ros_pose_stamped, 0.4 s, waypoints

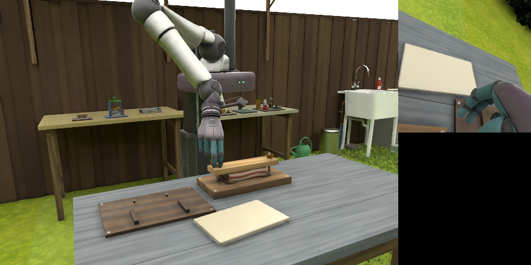R 448 -180 117, -1 0 -100, 91 -42 -1, 36, tips 15 22 124, 23 72 125, 6 73 125, -10 40 66, -22 39 60. Base. Camera 1225 -573 397, -90 39 -21, 40 92 -2
pose: {position: {x: 0.4479, y: -0.1804, z: 0.1171}, orientation: {x: -0.843, y: -0.538, z: 0.001, w: 0.004}}
gripper: {position: 0.0359}
thumb: {thumb_x: 0.0146, thumb_y: 0.0216, thumb_z: 0.1241}
index: {index_x: 0.0234, index_y: 0.0723, index_z: 0.1252}
middle: {middle_x: 0.0058, middle_y: 0.0728, middle_z: 0.1250}
ring: {ring_x: -0.0098, ring_y: 0.0402, ring_z: 0.0661}
little: {little_x: -0.0217, little_y: 0.0393, little_z: 0.0596}
base: {forward: 0.0000, left: 0.0000, turn_left: 0.000}

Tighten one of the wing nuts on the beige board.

pose: {position: {x: 0.4366, y: -0.1866, z: 0.0960}, orientation: {x: -0.844, y: -0.537, z: 0.001, w: 0.002}}
gripper: {position: 0.0358}
thumb: {thumb_x: 0.0143, thumb_y: 0.0223, thumb_z: 0.1242}
index: {index_x: 0.0233, index_y: 0.0722, index_z: 0.1252}
middle: {middle_x: 0.0058, middle_y: 0.0728, middle_z: 0.1249}
ring: {ring_x: -0.0099, ring_y: 0.0403, ring_z: 0.0658}
little: {little_x: -0.0213, little_y: 0.0392, little_z: 0.0589}
